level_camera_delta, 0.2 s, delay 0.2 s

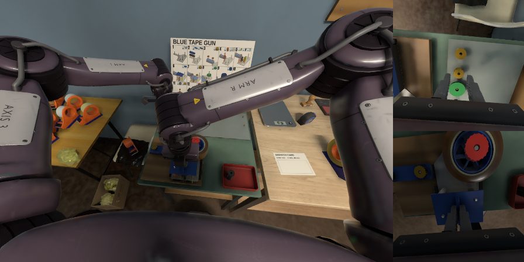R -49 473 203, 0 100 0, 100 0 -10, 5. L -138 518 447, 0 100 0, 10 0 99, 33. Base. Head 6 53. Camera 1439, 0 80 60, 100 0 0

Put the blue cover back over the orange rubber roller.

R500506500500500500496 L500500500500500500500 B500500500 E501500
